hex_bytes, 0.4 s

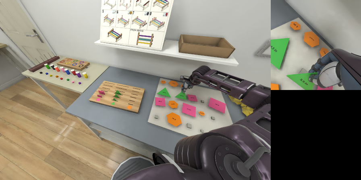R 338 470 427, -8 97 -22, 33 23 92, 0, tips 13 34 104, 20 44 105, 6 45 105, -9 34 48, -18 34 44. Base. Head -28 47. Camera 560, 0 73 68, 100 0 0

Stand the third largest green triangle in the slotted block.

A137B88038267E07FAFFF7F37A582780A82980E8038348157FB80B7F17FB80D7F3800800800800800
